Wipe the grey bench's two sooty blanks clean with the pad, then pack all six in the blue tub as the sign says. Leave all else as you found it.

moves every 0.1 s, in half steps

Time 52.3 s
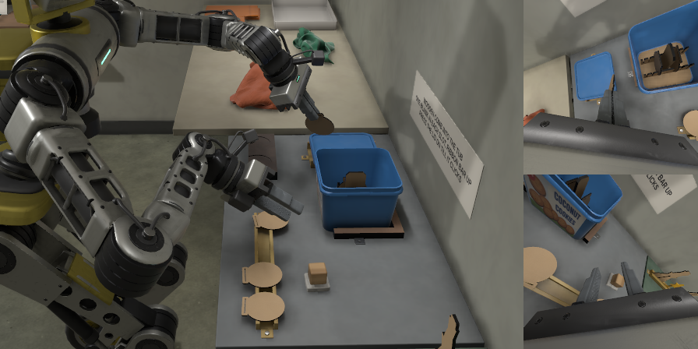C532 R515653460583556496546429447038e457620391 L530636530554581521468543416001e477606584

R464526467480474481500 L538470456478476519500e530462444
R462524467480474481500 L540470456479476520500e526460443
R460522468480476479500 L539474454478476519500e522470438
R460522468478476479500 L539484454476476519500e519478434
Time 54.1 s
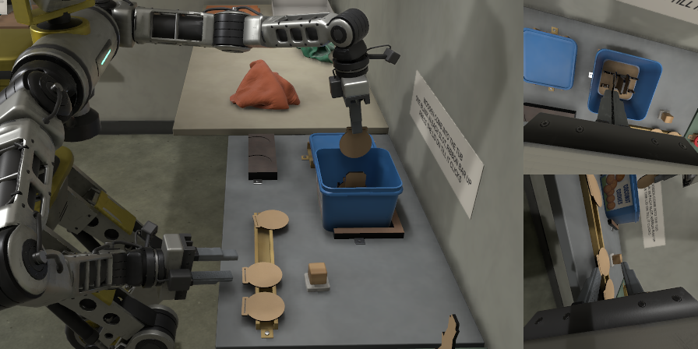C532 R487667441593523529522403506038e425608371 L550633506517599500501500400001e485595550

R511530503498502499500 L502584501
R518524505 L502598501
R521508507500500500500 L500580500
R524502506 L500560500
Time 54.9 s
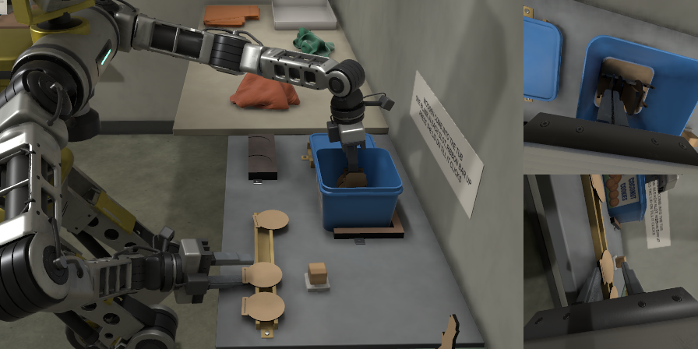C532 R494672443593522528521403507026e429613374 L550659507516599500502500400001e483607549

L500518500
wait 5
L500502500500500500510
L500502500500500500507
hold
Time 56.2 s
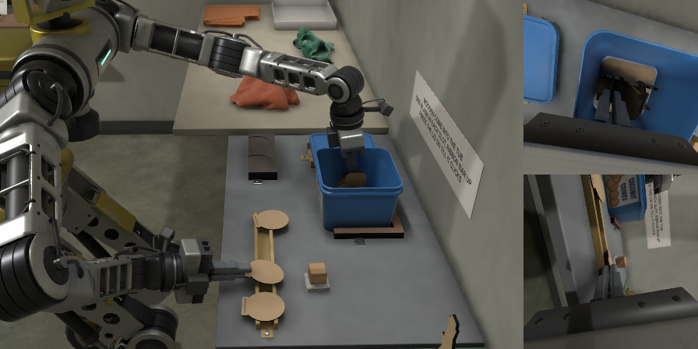C532 R494672443593522528521403507001e429613374 L550662507516599500502500400007e483609549

hold
L500492500
L500476500
L500456500
L502436499
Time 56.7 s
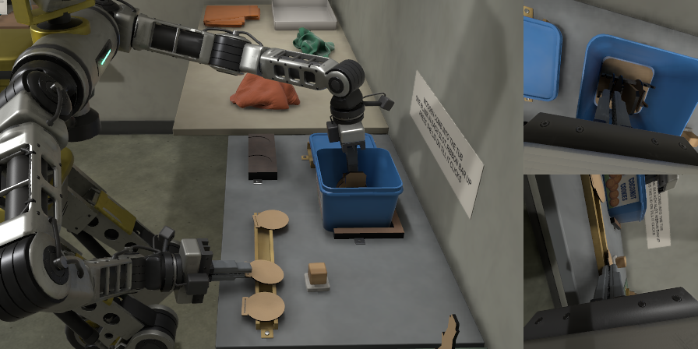C532 R494672443593522528521403507001e429613374 L550658507516599500502500400007e483607549

L483430492501500502500
L451438480499500504500
L423460470500500506500
L409482463500500508500e497512526
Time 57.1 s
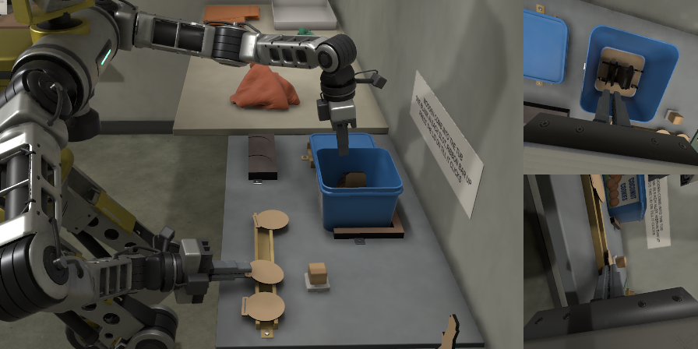C532 R494672443593522528521403507001e429613374 L543645504515599500502500400007e484604554

L404506460500500508540e496522516
L406524460499498511540
L413546458499500511540
L424566459501500510540
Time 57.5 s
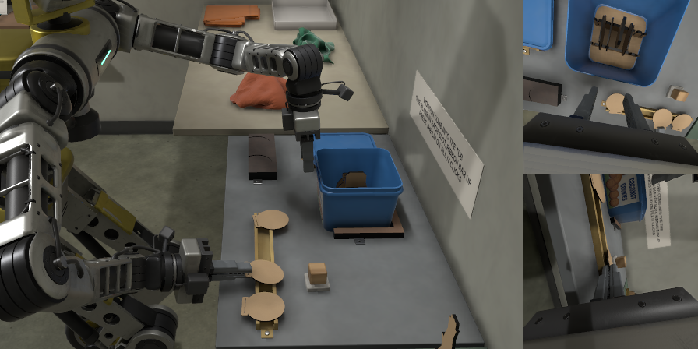C532 R494672443593522528521403507001e429613374 L524647496509600500502500400047e482611555

L431578461501500510538
L435578462499500511500
L446566469498502509500
L466550481
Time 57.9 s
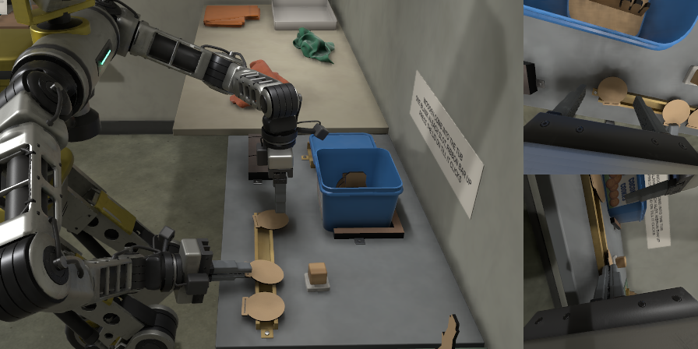C532 R494672443593522528521403507001e429613374 L508664487501600500502500400085e479621552

L485530490501500502500
hold
hold
L500500500
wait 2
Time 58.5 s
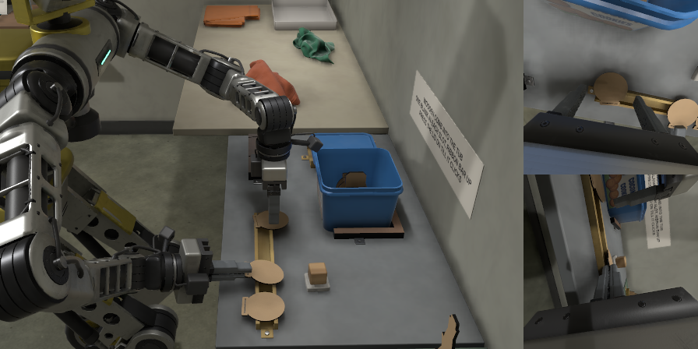C532 R494672443593522528521403507001e429613374 L506668485500600500502500400085e478623551

L500518500
L498534501
L498534501
L500524500
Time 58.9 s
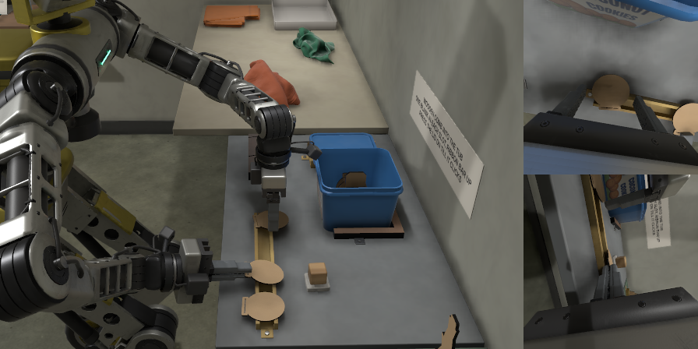C532 R494672443593522528521403507001e429613374 L506673485500600500502500400085e477625551

L502514499
L500506500
hold
L500500500500500500478
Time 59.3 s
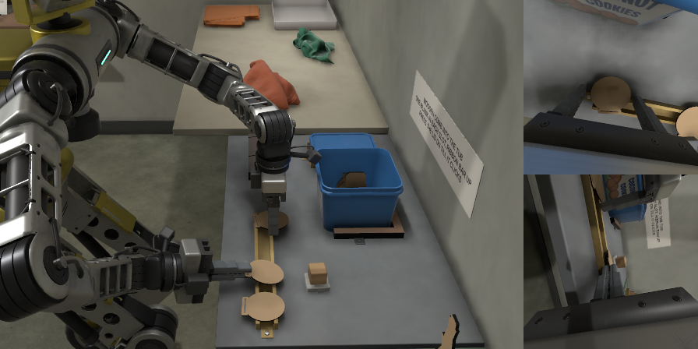C532 R494672443593522528521403507001e429613374 L506675485500600500502500400085e476625551

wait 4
L500500500500500500495
hold
hold
L492498500500508500500
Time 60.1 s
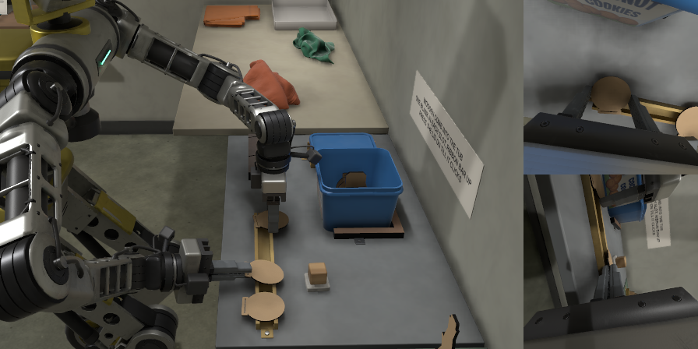C532 R494672443593522528521403507001e429613374 L506675485500600500502500400067e476625551

L484494500500516500500
L475496501500526500500
L471498500500530500500
L477502498500524500500
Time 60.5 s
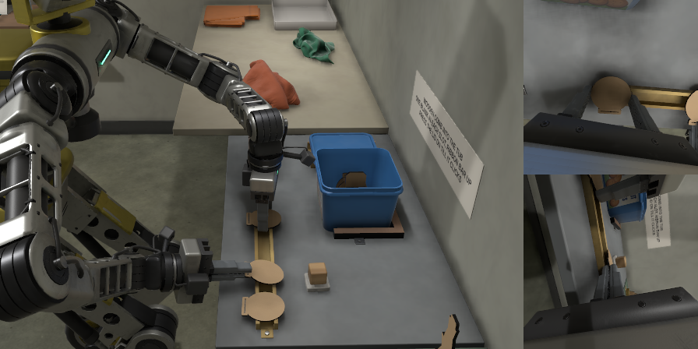C532 R494672443593522528521403507001e429613374 L501674485500600500485500401067e476626553

L487504499501512502500
L496504499
hold
hold
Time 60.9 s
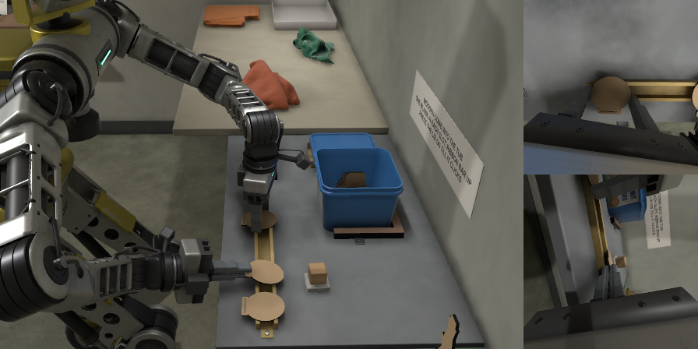C532 R494672443593522528521403507001e429613374 L499675485499600500479500402067e476626553

hold
L500500500499500498514
hold
hold
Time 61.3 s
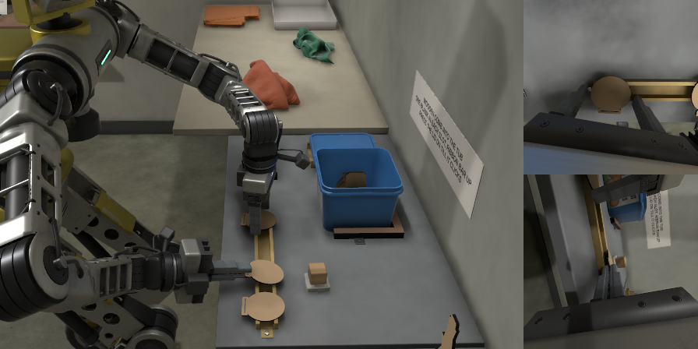C532 R494672443593522528521403507001e429613374 L499675485500600500479500402081e476626553

hold
L501492502
L501476502
L501466502503506495500
L500468506507516488500
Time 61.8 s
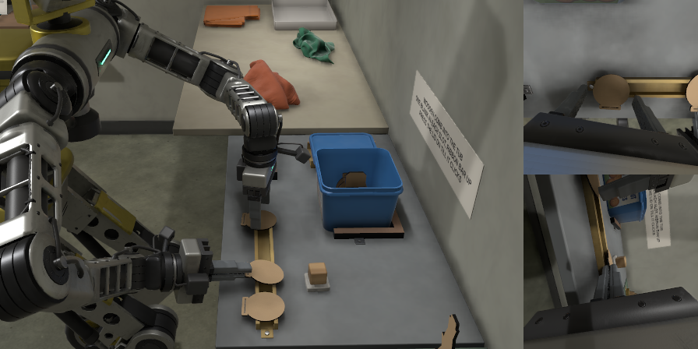C532 R494672443593522528521403507001e429613374 L499672485501600500479500402081e477624554

L498478509512524482500
L501488510513526478500
L499496511513526478460
L497498511513526478460
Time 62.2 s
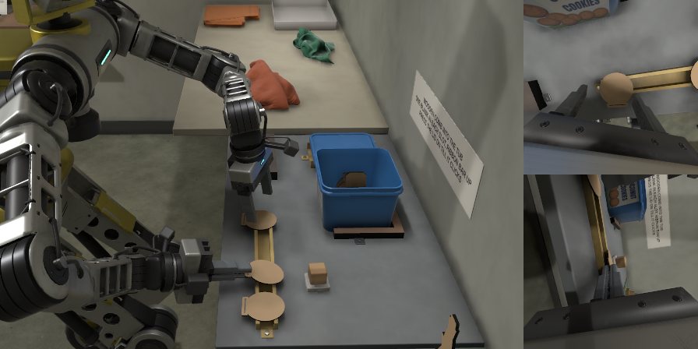C532 R494672443593522528521403507001e429613374 L499668488517598507462514409076e478621555

L497498511513526478463
L497496511514526477500
L496494514514524475500
L495494512512524476500
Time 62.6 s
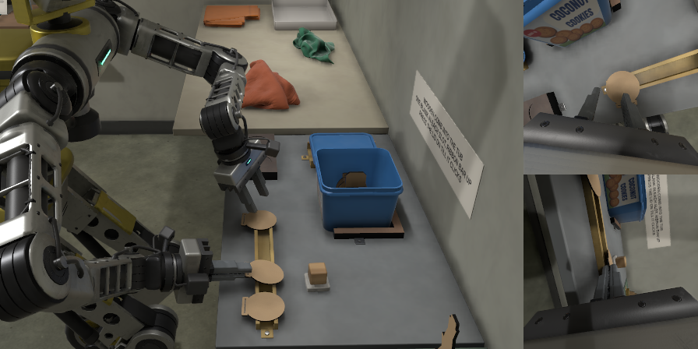C532 R494672443593522528521403507001e429613374 L498667490536593512449530419039e480618556

L496496514513526478500
L496496514513526478500
L493494512513526478500
L494494510512526476500
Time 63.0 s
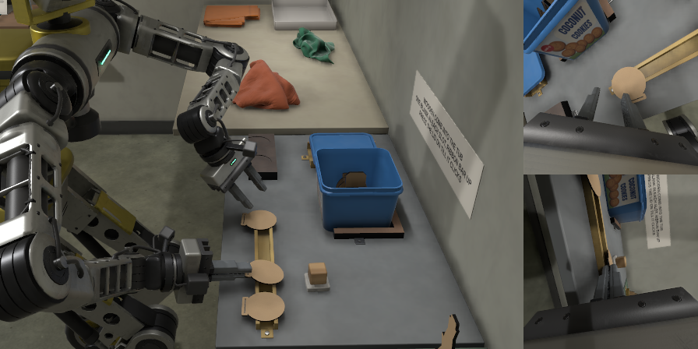C532 R494672443593522528521403507001e429613374 L497666493553584511441546434039e481615558

R500492500 L494496510512526476500
R500476500 L494496510513526478500
R507464504503506503500 L494494510513524478500
R519458509509514510500 L494494510511524478500
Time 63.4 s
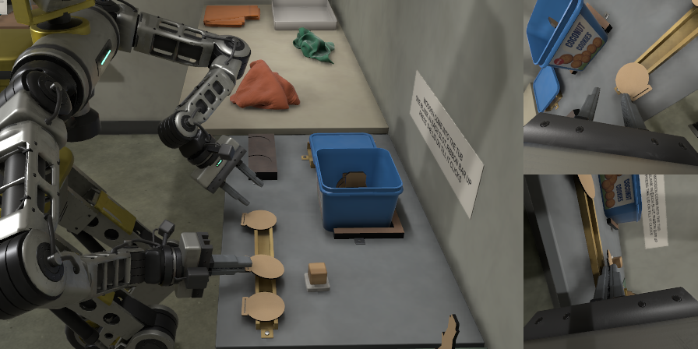C532 R495667443594523527522403505001e428611373 L496665495569572507440562450039e482612558

R530460517514520515500 L492496508511526478500
R535464521519524517500 L493498510513528478500
R536470523520526519500 L494498510513526478500
R537472523520526521500 L495500512513526478500
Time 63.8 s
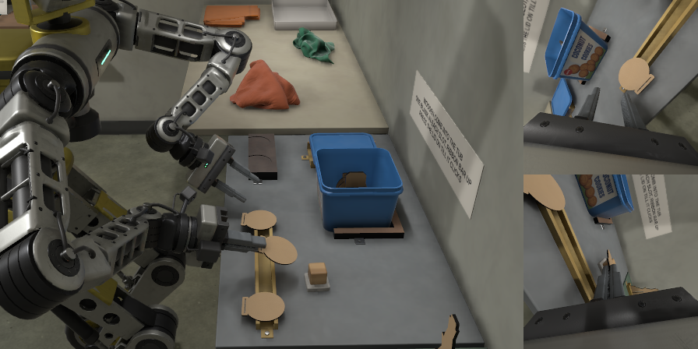C532 R502660447594532514534407489001e434613375 L494664497580560497443576468039e482609559

R538472525520526521500 L495502512512526476500
R539470527520526519500 L493502512512526476500
R539468529520526519500 L494502510513526478500
R539468529522526519500 L496504507513526478500e501496502
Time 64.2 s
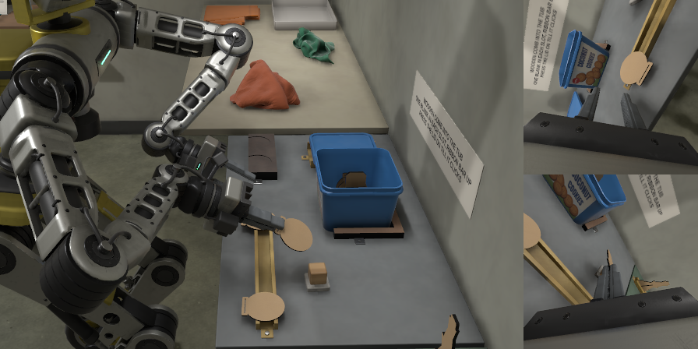C532 R510653453590545503543416468001e446617382 L493664500588545486453587486039e483606559

R537468529522526519500 L499506502510526476500e496512509
R535468530520526521500 L498506499510524476500e495520512
R535466530520526521500 L498508494510524476500e495520512
R535466530520526519500 L500508492512526476500e493518512
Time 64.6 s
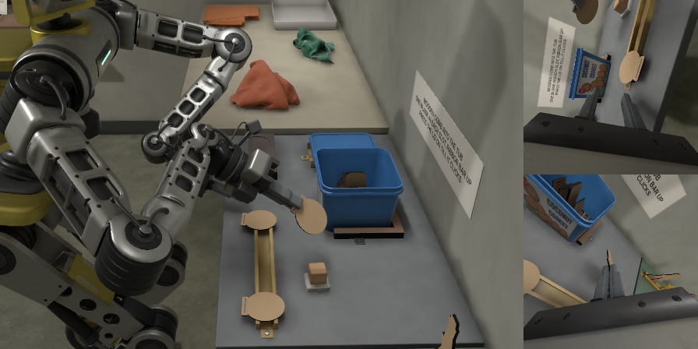C532 R517647458583556495546427449001e459618392 L493665500591533474465594499039e482609561

R535470530518526520500 L499508490509522479500e494518514
R535472530520526521500 L500506492506516486500e496510509
R536472532520526521500e549482555 L501504496504510493500e498506507
R536472532520526519500e547468551
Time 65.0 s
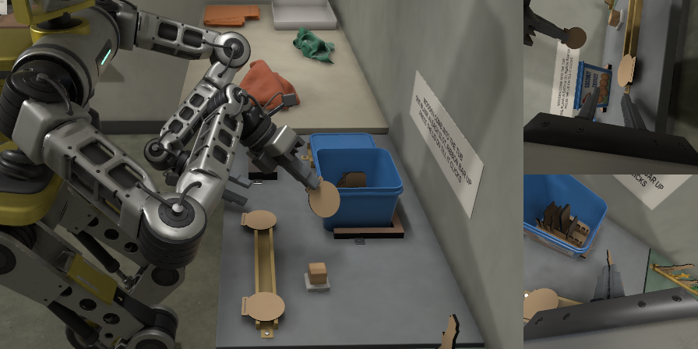C532 R526640466570571489544446428001e470617404 L493667498590523462479597509039e481611563

R536470533520526519500e545460550
R536470533520526519500e541458549
R538470533520526519500e535466552
R539472535520526519500
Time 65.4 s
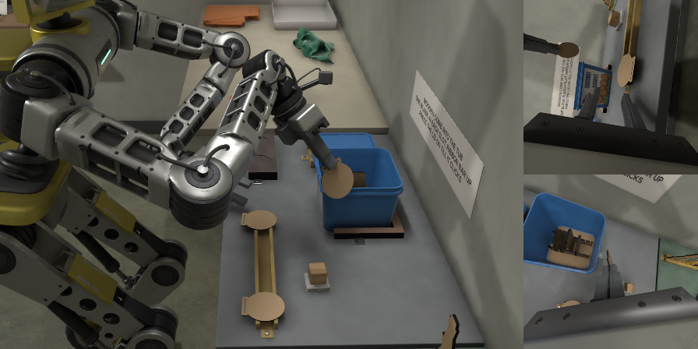C532 R534633473556582488535463414001e479608415 L493667498589523461479597509039e481612563

R537476535520526519500
R537482535520526519500
R536490533520526519500
R536498532519526517500
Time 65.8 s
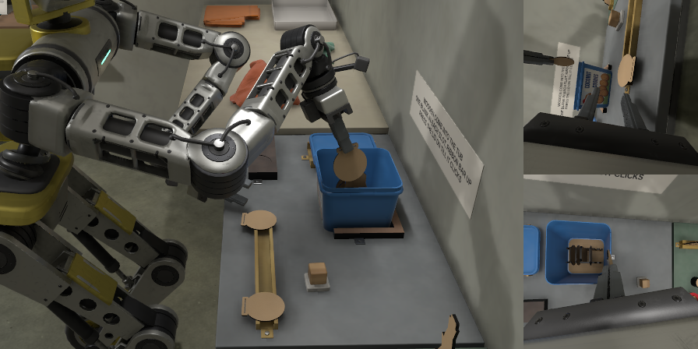C532 R542629480541591491521481404001e484605428 L493667498589523462479597509039e481612563

R534504532519526517500
R534512532520524519500
R528518527519520516500
R519520517513516511500
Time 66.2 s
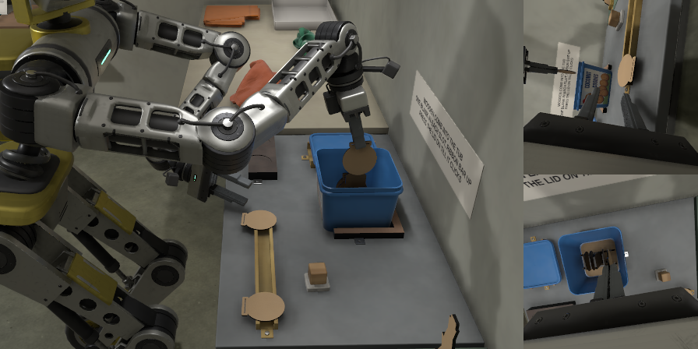C532 R548631486528596497507495400001e486602439 L493667498589523462479597509039e481612563

R511516509
R505508503501504502500
hold
hold
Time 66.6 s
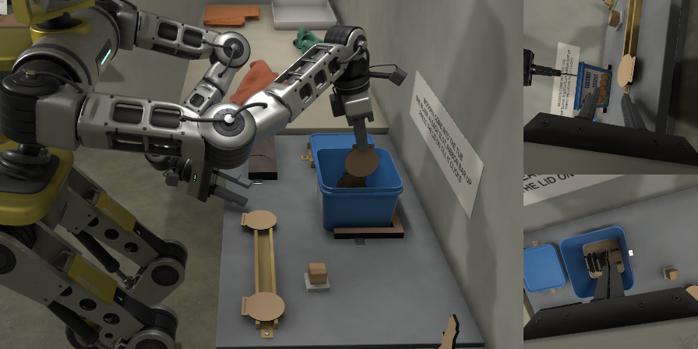C532 R550634488524597500501500400001e486602442 L493667498589523461479597509039e481612563

hold
R500500500
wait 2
R500540500502498499500 L498518492e492524502
R500580500 L498532486e485542504
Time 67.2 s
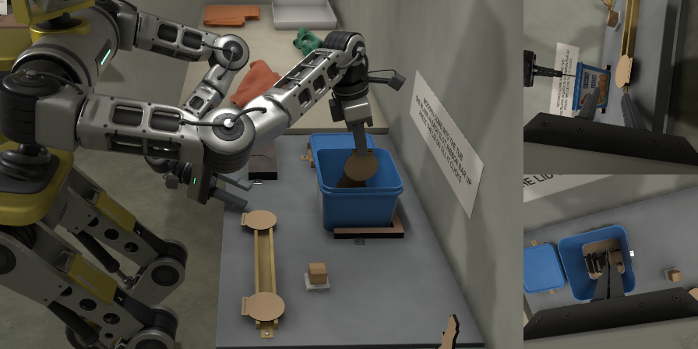C532 R550636488525597501502500400001e486604441 L493668497590523462479597509039e481613563

R501594498 L498526480e484542502
R500580500 L501508473e488528495
R500562500 L499502461e490526486
R500542500 L501500452e492524477
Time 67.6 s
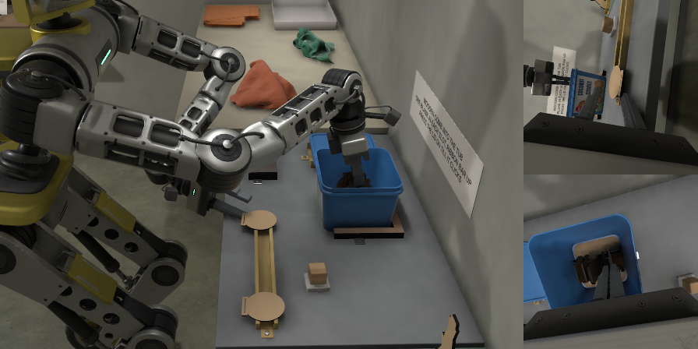C532 R550655488524597501502500400001e484612440 L493672490590523462479597509039e478620562

R500532500 L499500461e495516474
R500530500 L500500477
R500524500 L501500489
R500518500 L501500496
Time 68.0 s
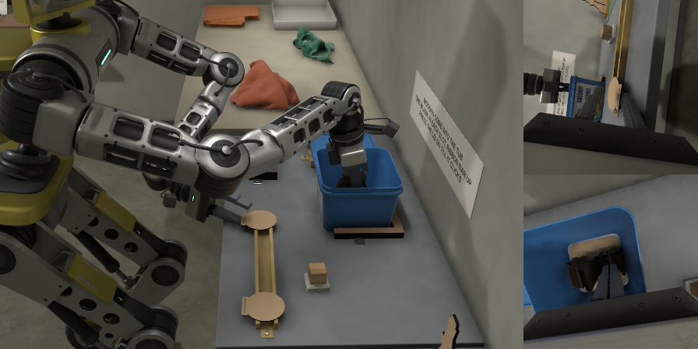C532 R550660488524597501502500400001e483615441 L493672485590523462479597509039e477623559

hold
hold
L500500500500498500461
hold
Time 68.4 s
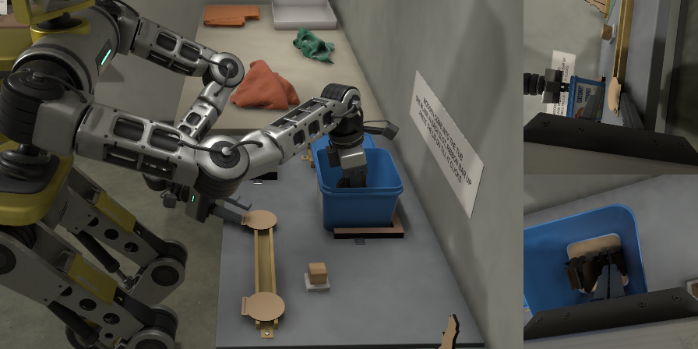C532 R550661488524597501502500400001e482615441 L493672485590523462479597509018e477623558

hold
hold
hold
hold
R500500500500500500510
